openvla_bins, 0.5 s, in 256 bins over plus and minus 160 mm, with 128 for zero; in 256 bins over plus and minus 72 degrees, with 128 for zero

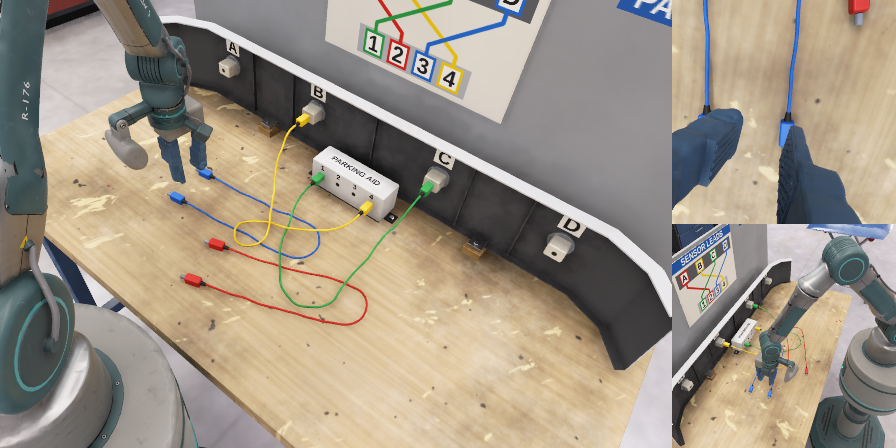R -303 -98 978, -8 65 75, -65 53 -54, 33. Base. Camera 1594, 9 -66 -75

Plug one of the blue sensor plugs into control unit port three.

112 152 142 129 116 114 93 128 128 128
